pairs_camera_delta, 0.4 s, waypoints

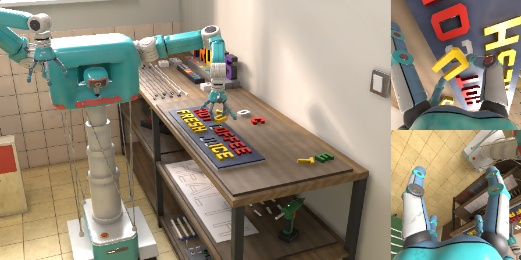R -584 -207 1802, 2 92 40, 94 -15 31, 126, tips 0 -73 123, 72 0 123, 0 72 123, -72 0 123. L 102 -63 2066, 1 92 39, -67 29 -68, 55, tips 0 34 124, 98 0 106, 0 -35 123, -98 0 106. Base. Camera 844, -2 -92 -40

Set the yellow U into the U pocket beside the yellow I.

R: position x=+0 y=+0 z=+0 | L: position x=-23 y=+50 z=-110 rotation rx=+0.0 ry=+14.6 rz=+6.4 grip=-15 thumb thumb_x=+0 thumb_y=-10 thumb_z=-3 index index_x=+0 index_y=+0 index_z=+0 middle middle_x=+0 middle_y=+15 middle_z=-4 ring ring_x=+0 ring_y=+0 ring_z=+0 | base forward=+0 left=+0 turn_left=+0.0
